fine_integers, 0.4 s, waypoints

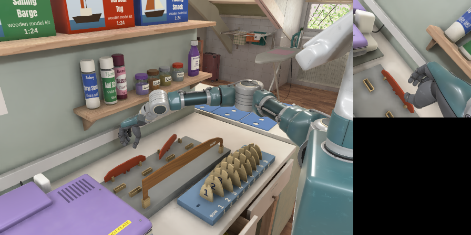R 709 -205 159, 9 2 -100, 99 12 9, 25, tips 15 27 125, 21 66 126, 4 67 125, -13 67 121, -28 69 109. Base. Camera 146 503 686, 41 -81 -42, -89 -45 0
70892,-20456,15879,20441,23143,1214,2471,1538,2684,12476,2103,6644,12571,422,6666,12516,-1285,6703,12132,-2760,6929,10920,0,0,0

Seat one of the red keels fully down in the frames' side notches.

74249,-20655,8844,22324,21922,1465,2498,1535,2694,12476,2100,6647,12571,425,6672,12513,-1288,6708,12129,-2750,6929,10922,-5,19,-2
